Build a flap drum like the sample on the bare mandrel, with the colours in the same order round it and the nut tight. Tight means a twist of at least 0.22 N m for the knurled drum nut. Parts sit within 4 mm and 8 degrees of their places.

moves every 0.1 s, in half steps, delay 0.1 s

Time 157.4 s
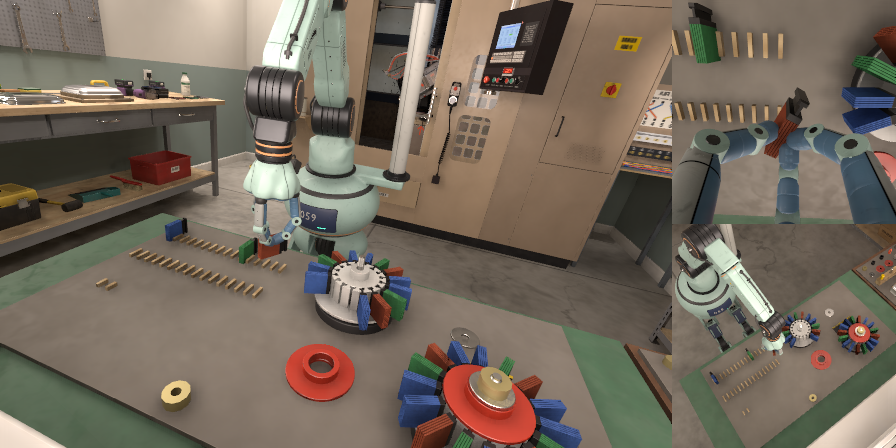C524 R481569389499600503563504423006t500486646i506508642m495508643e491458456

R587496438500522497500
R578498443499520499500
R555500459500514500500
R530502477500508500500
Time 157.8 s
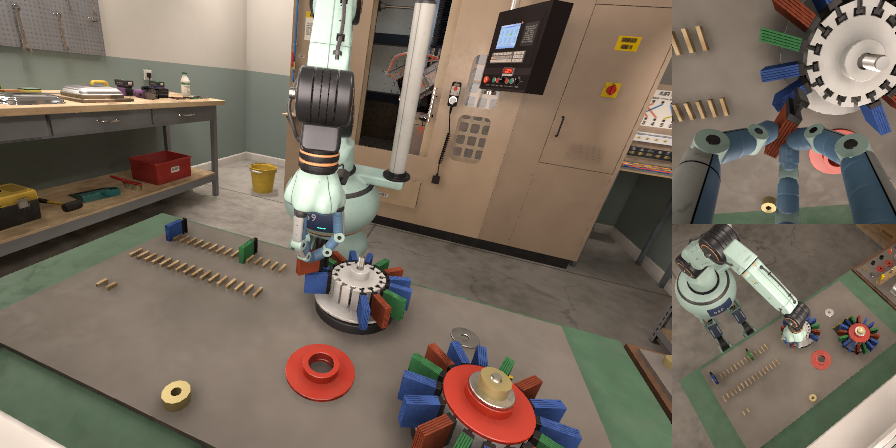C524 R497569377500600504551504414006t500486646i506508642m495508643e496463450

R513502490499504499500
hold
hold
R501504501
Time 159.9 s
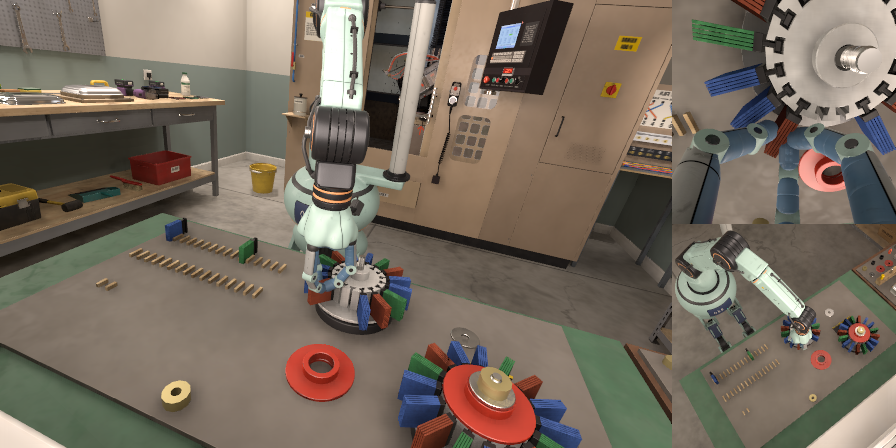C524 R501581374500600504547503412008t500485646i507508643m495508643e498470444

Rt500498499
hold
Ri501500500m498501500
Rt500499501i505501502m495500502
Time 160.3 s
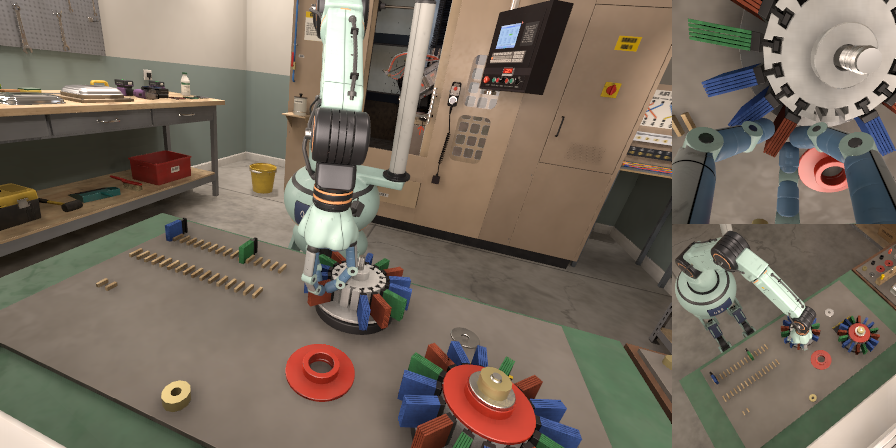C524 R502581374500600504547503412014t500482645i509509643m492510643e498470444

R500496500i507501503m493500502
R499474501t500498501i507501503m493500503
R494450505500498500500t500495500i508502502m492502502
R469446532500486500500i506502501
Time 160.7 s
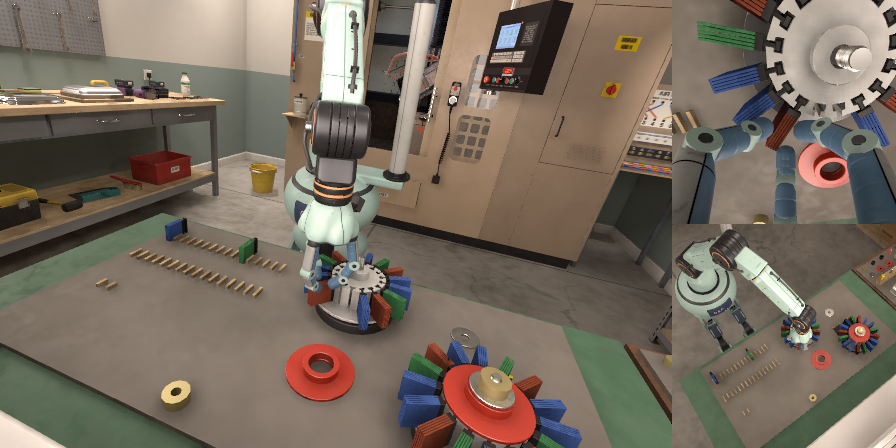C524 R501577374500600503547503412021t500480647i515510645m485510646e498469445

R443458559499472499500i505502501m495502500
R425478578499462499500
R417498587500458500500
R414514589500456500500
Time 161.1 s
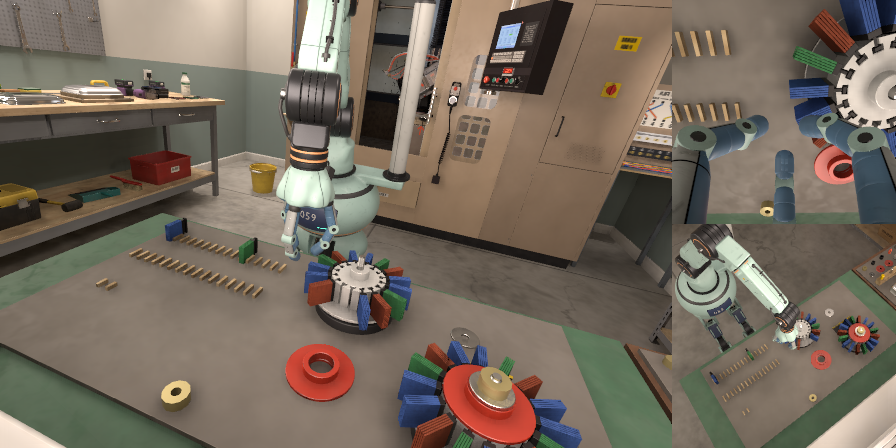C524 R489570388500600502565502424032t500476646i520512646m480512646e493458455

R414522589499456499500
R415524591499456499500
R418522585500458500500
R425524578500462500500
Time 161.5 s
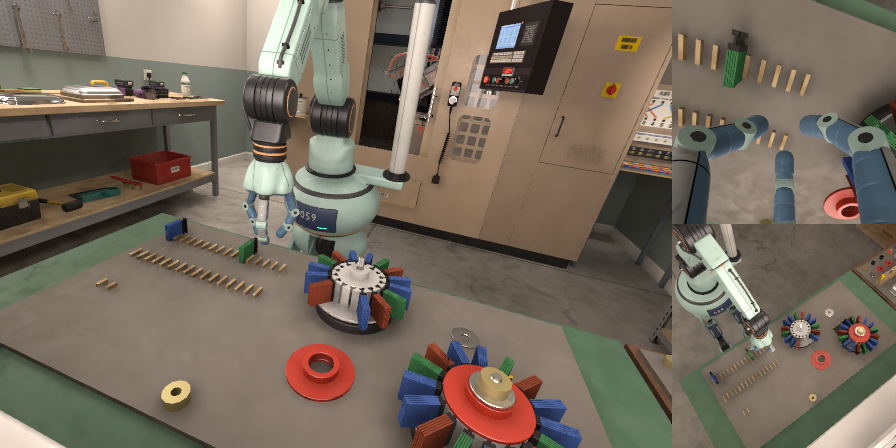C524 R468575410500600500588500453032t500476646i521512647m479513646e484450467

R442524561500470500500
R466520534500482500500
R488516514
R499510501501498501500
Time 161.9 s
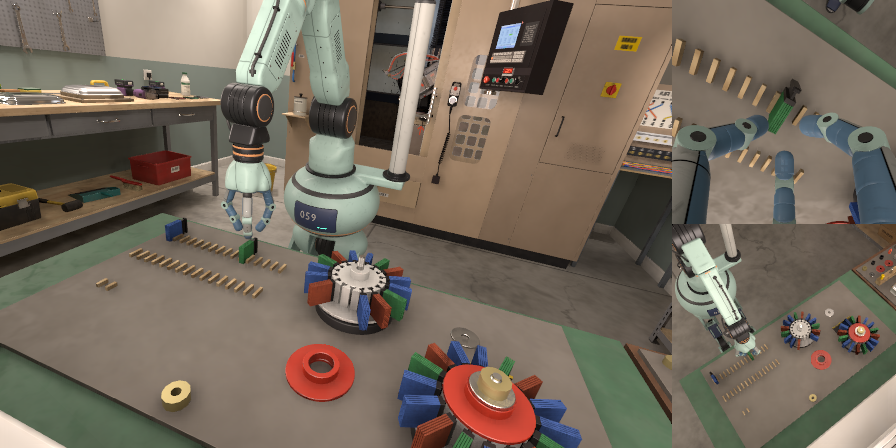C524 R460579418501600500594499466032t500476646i521512647m479513646e481450470

hold
hold
hold
R501518499
R502536496499502501500t500504500i496497500m503498500
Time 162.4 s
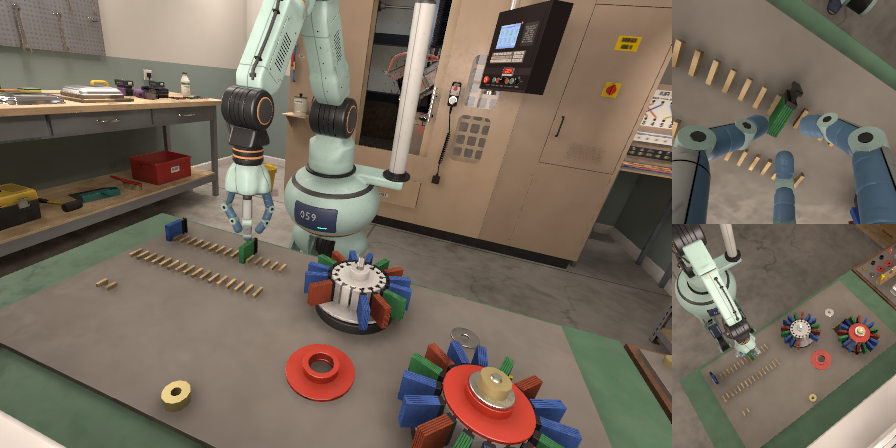C524 R459580418500600500594500467032t500476646i521512647m479513646e480451468

R502542496
R500534497t500504500i496497500
R500518500t500504500i496497500m503498500
Rt500504500i496498500m503498500
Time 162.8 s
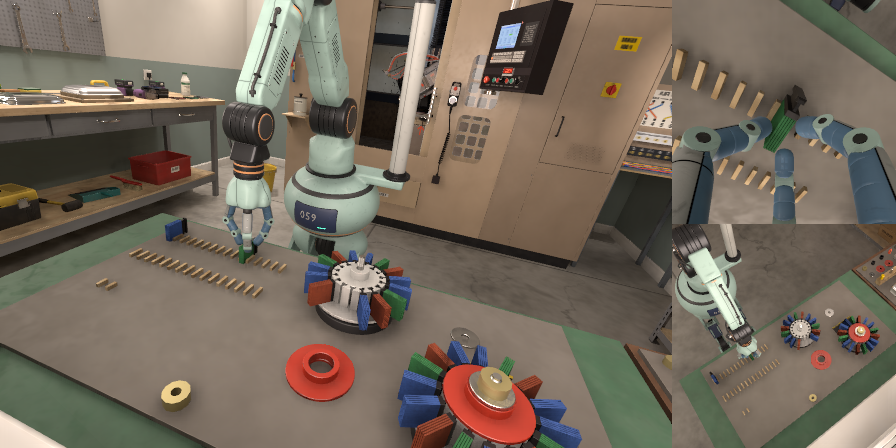C524 R460588417500600500594500466025t500480646i517510647m482511646e479454464

Rt500504500i496498500m503498500
Rt500504500i495497500m503498500
Rt500499500i499499500m504498500
Rt500499500m504497500
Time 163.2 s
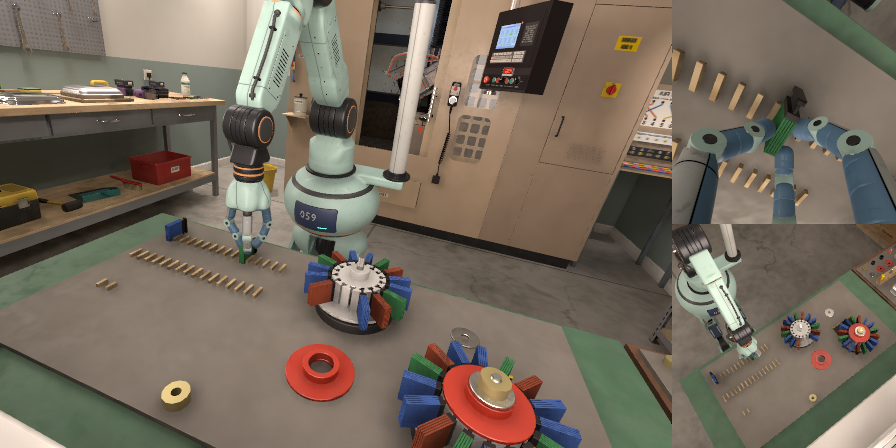C524 R460588417500600500594500466018t500483647i513508647m484509647e479454463

R500498500m504497500
R500482500m504497500
R506466495500502500500m505497500
R532460467500508500500t500502499i498499499m501499499
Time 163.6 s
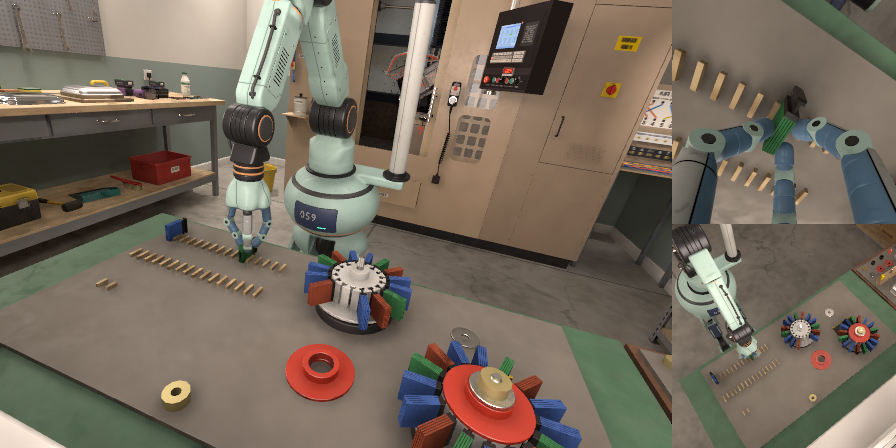C524 R460587417500600500594500466016t500481647i513508647m488508647e479454464

R560460435503512500500t500514494i484491491m514491491
R577460419503514500500t500525486i472483479m526484478
R582460415501516501500t500531479i467480469m533479468
R583458413501518501500t500530480i472481472m529480471
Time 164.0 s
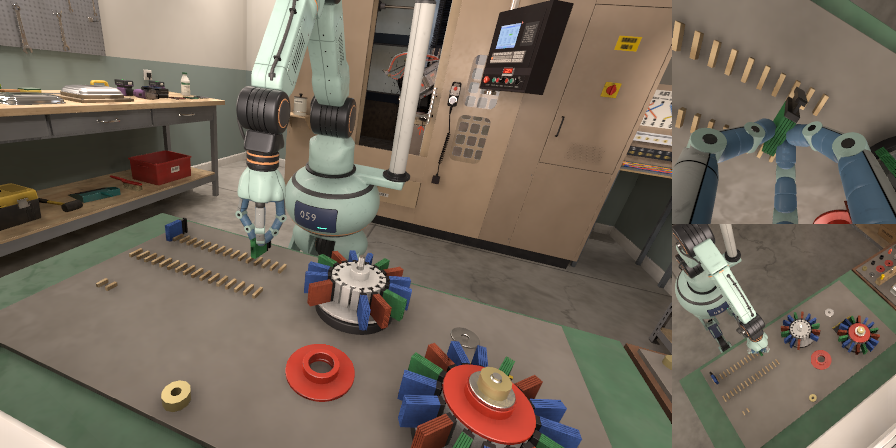C524 R471578406499600501591501459006t500483646i506506644m494506644e485453464

R583458411501518501500i472481473
R585468409500516500500
R583480411500516500500
R583492413501516499500
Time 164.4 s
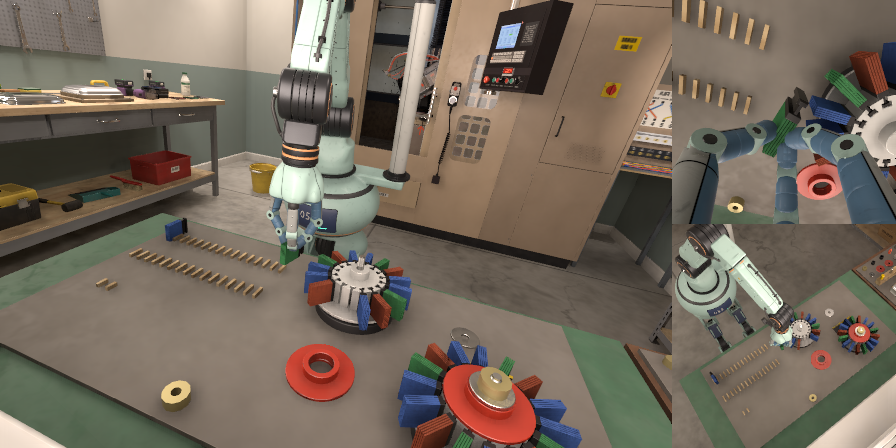C524 R491569384498600502584503446005t500485645i505507643m495506644e495460454

R577502419501514499500t500528482
R558504439500510500500
R535502464499506501500
R513500485499504499500
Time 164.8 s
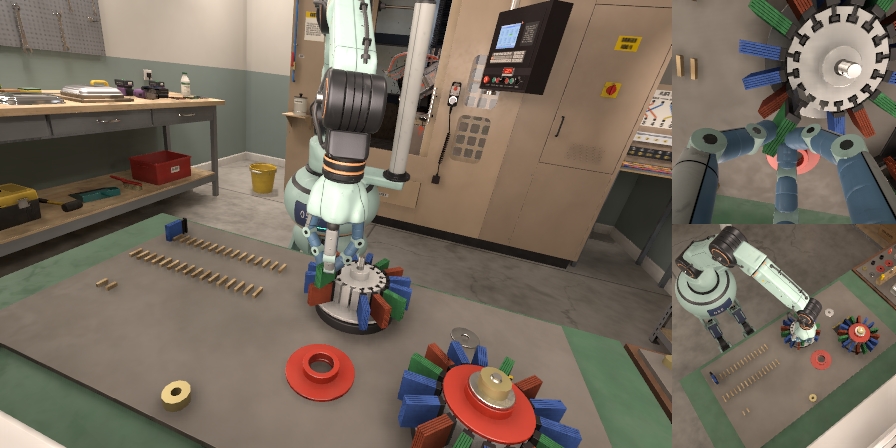C524 R505569370498600504579504439005t500485645i505507643m495506644e500468446

hold
hold
hold
R501506501497496500500
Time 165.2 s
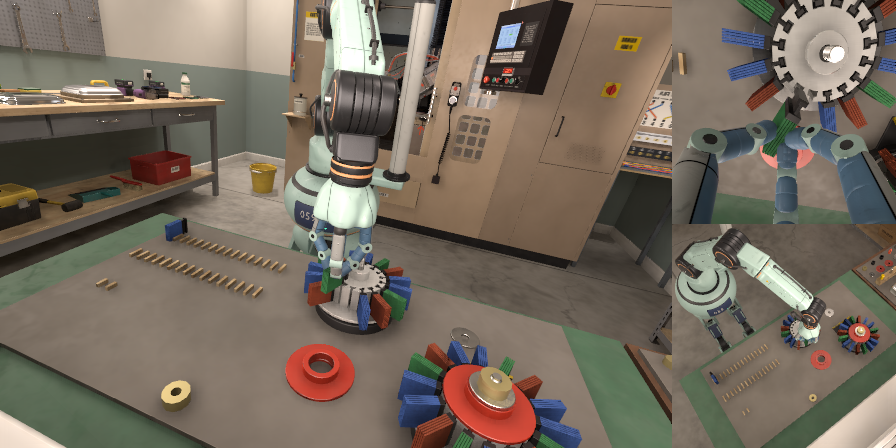C524 R506569368499600504578504437005t500485645i505507643m495506644e501470444

R501512501496492501500
R501516501
R500518500
R500512500
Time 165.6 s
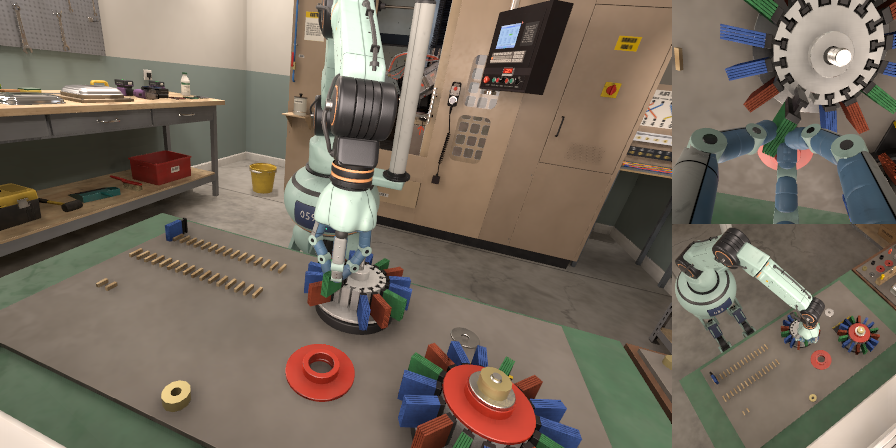C524 R507571368498600502580503440005t500485645i505507643m495506644e501470445

hold
R500500500
hold
R500502500
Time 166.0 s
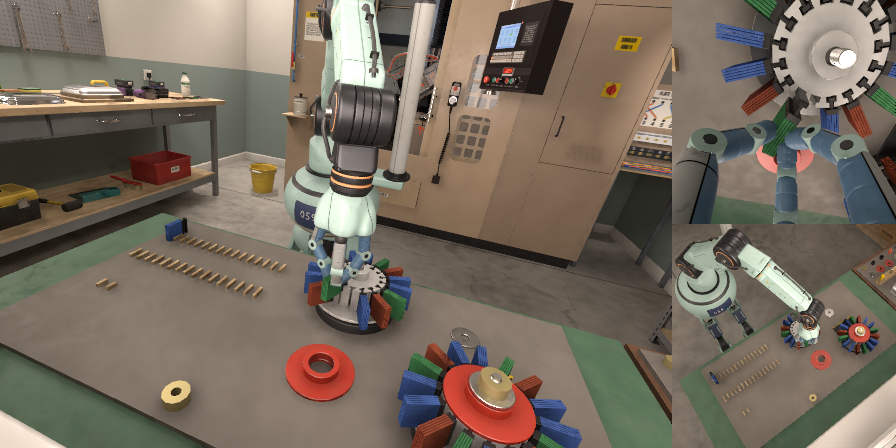C524 R507573368498600502580503440005t500485645i505507643m495506644e501470444

R500514500500504500500
R499528501501506499500
R499534501501506499500
R499530499500506500500t500522487i478484481m523484480
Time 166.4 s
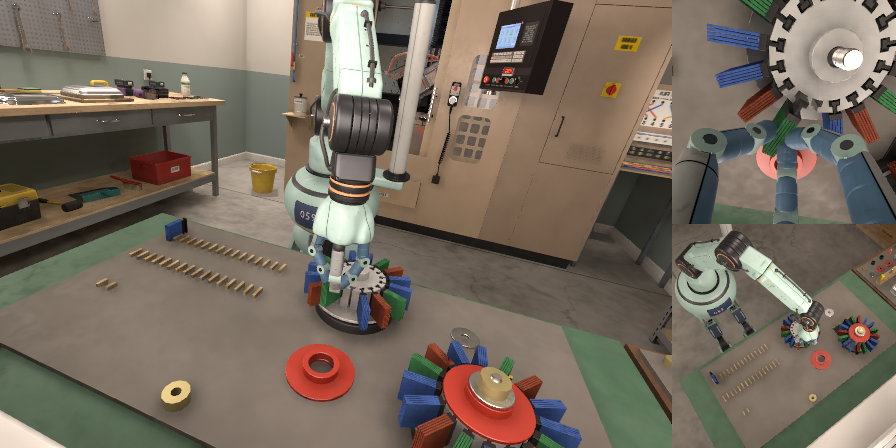C524 R507577369499600503578503438005t500485645i505507643m495506644e501472443

R500522500t500508497i492494495m509494495
R499514501t500499500i501500500m499500500
R500506500t500497500i502502500m497501500
R500502500t500497499i503502499m497502499
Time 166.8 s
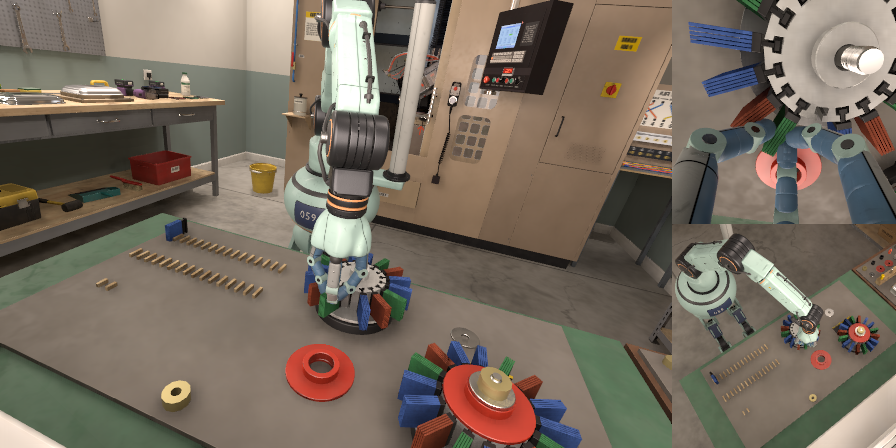C524 R506581368499600502577503436009t500482646i506508644m493507645e501474441

Ri502501500
Rm499501500
Ri502501501m498501501
Rt500500501i506501502m494502502
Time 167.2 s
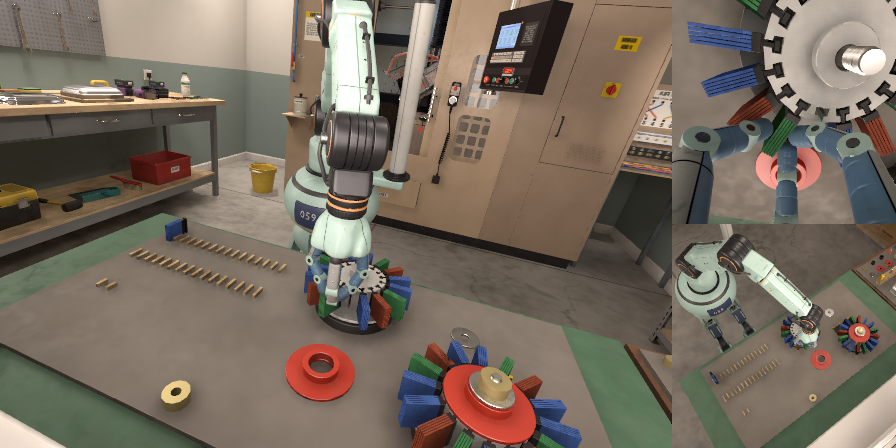C524 R506581369498600502577503436014t500480645i508509644m491509644e501474441

R500496500i507501502m493501502
R500472500i507501502
R493450504t500496500i508503501m493502501
R465446524500496500500m494503501
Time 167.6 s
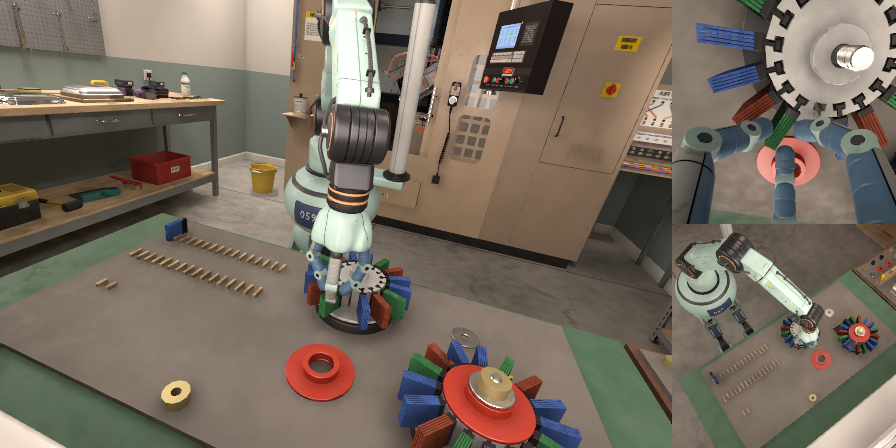C524 R506577368499600502577503436021t500480646i515510646m485510646e501473442

R434458546500492500500
R412476561500490500500
R403494569500490500500i501500501m499500500
R397506572500490500500t500499501
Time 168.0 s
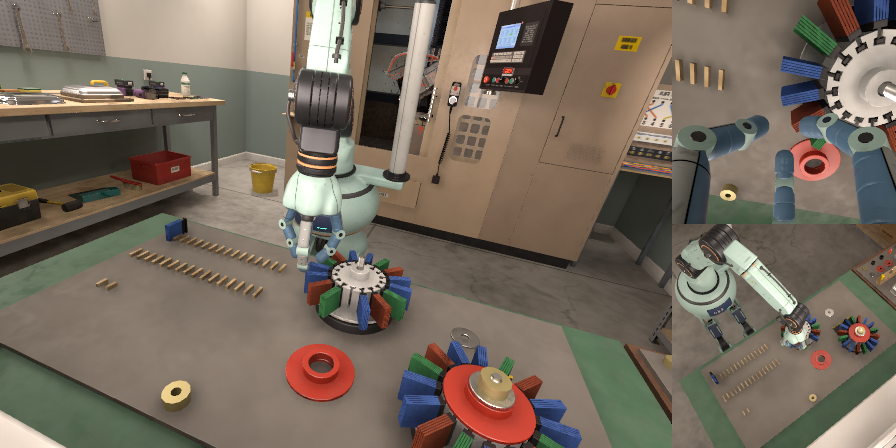C524 R491570379499600501581502441031t500476646i520512646m480512647e495463451

R397508572500490500500
R397508572501490499500
R399510571500488500500
R400512569500488500500
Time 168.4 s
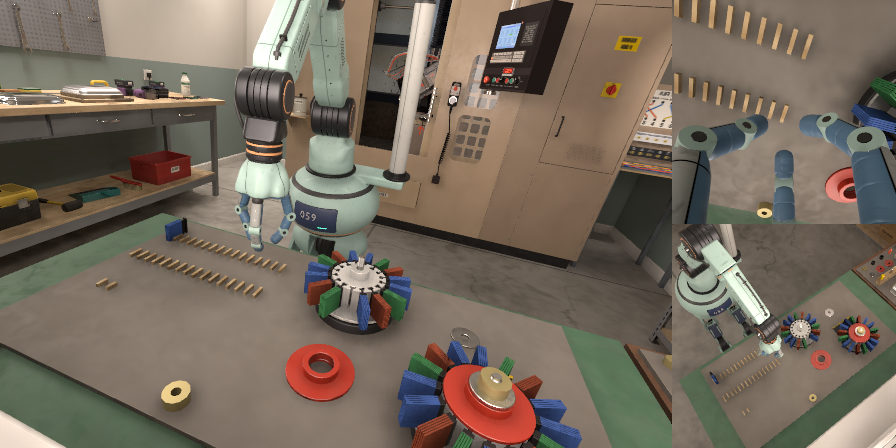C524 R469571395500600501585501447032t500475647i521512647m479512647e486456460

R399510571501490501500
R397510572501490501500
R400510572500490500500
R399510571500488500500
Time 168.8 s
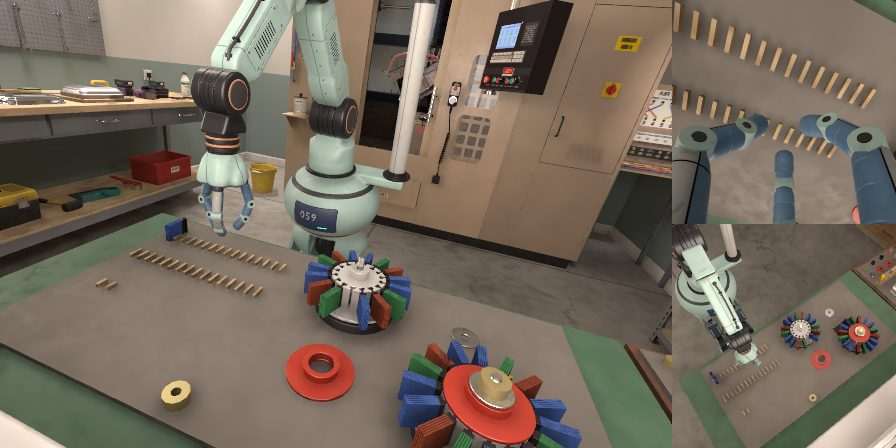C524 R447574410500600501589500455032t500475647i521512647m479512647e478453466

R400510569500488500500
R400512569500490500500
R402512568499490501500
R412512561500490503500
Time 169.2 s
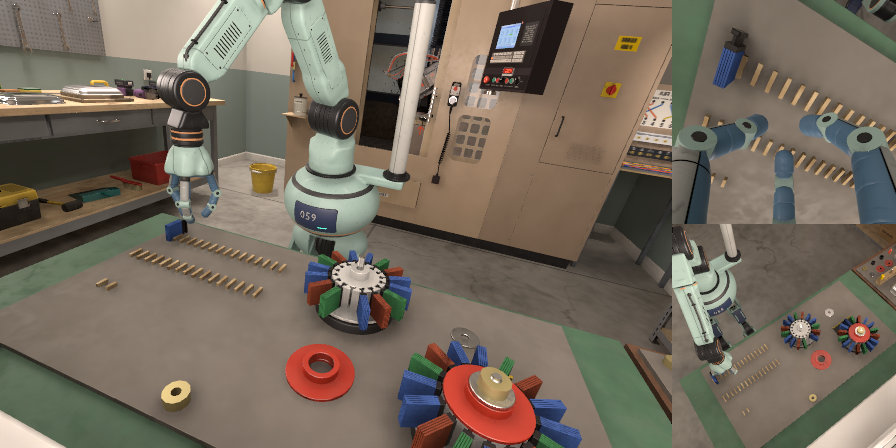C524 R425576426501600500593499462032t500475647i521512647m479512647e468453471

R429514550501492501500
R459516530
R487514510
R500508500
